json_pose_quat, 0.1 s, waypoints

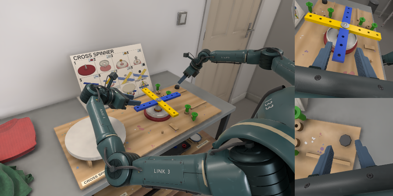R 684 -246 76, 47 21 -86, 39 -92 -1, 45. L 571 170 143, 0 -90 -44, -100 0 1, 47. Base. Camera 2 531 588, 67 -51 -54, -59 -81 3
{"right": {"position": [0.684, -0.246, 0.076], "rotation": [0.058, -0.945, -0.191, -0.258], "gripper": 0.045}, "left": {"position": [0.571, 0.170, 0.143], "rotation": [0.375, 0.602, -0.599, 0.371], "gripper": 0.047}, "base": [0.000, 0.000, 0.000]}

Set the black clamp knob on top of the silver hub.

{"right": {"position": [0.691, -0.245, 0.067], "rotation": [0.061, -0.939, -0.221, -0.257]}, "left": {"position": [0.571, 0.172, 0.142], "rotation": [0.375, 0.604, -0.598, 0.370]}}
